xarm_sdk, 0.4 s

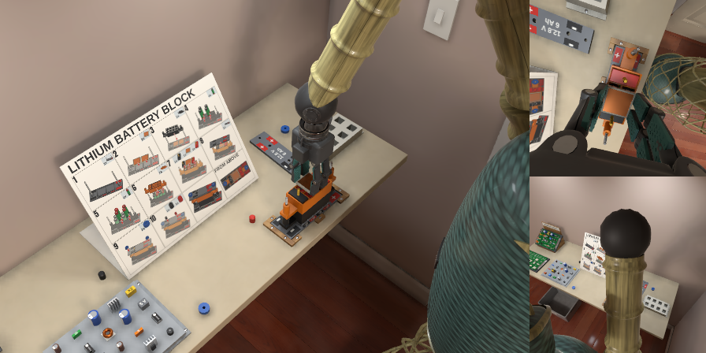R 518 -160 972, 0 0 -100, -94 34 0, 45. Camera 238 683 1964, 28 -60 -75, -91 -42 0
arm.set_servo_cartesian([518.3, -159.6, 972.2, -179.9, -0.1, -109.9])
arm.set_gripper_position(340)

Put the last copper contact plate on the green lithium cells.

arm.set_servo_cartesian([518.3, -159.5, 958.8, -179.9, -0.8, -109.8])
arm.set_gripper_position(257)
